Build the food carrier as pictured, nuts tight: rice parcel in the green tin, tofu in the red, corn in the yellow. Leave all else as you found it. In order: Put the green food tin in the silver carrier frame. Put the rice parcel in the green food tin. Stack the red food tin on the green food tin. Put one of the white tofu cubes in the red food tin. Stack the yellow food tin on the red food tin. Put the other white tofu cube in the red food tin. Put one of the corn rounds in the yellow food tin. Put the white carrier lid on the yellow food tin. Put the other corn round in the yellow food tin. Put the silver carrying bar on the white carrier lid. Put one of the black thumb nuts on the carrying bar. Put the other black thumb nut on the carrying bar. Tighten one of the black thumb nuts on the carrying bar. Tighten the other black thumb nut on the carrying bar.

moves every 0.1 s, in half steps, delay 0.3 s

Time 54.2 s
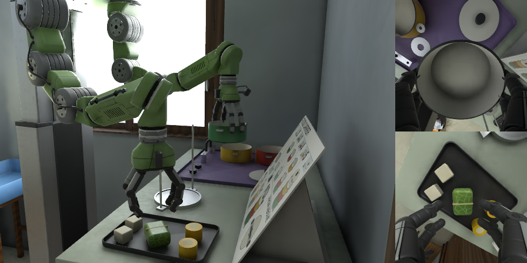C511 R480573413500600500594500535060t518462647i518538646m482538646r482462646e421521462 L532546523501600500536499407126t519573646i518426645m482427645r482572646e468510558

Re501504499 L414464372e474438445
L404490368e475470438
L403500369e477486434
L408510389e477498443
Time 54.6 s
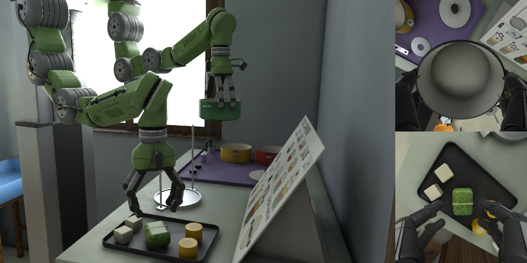C511 R480573413500600500594500535060t518462647i518538646m482538646r482462646e421522462 L520523498500600501522501402126t519573646i518426645m482427645r482572646e467488548

L415522418e470510459
Re503500497 L426540462e469536488
L439552502e467550517
L457556521
